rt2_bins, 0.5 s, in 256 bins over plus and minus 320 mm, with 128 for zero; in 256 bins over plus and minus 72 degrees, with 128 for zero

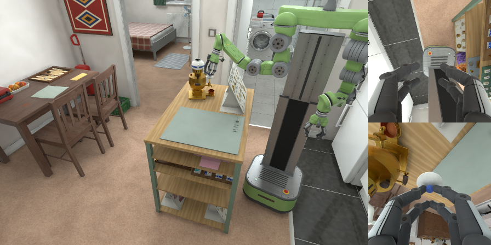R 156 -650 1148, 30 -20 -93, 59 80 2, 10, tips 18 -12 146, 18 14 146, -18 5 146, -18 -6 146. L 238 132 937, 0 0 -100, 0 -100 0, 40, tips 18 28 146, 18 -28 146, -18 -28 146, -18 28 146. Base. Camera 1540 21 1794, -68 -44 -58, -53 85 -2

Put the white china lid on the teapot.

0 111 106 148 127 128 91 255 128 128 128 128 128 128 128 128 128 128 128 128 128 128 128 128 128 128 174 128 128 128 128 128 128 128 128 128 128 128 128 128 128 128
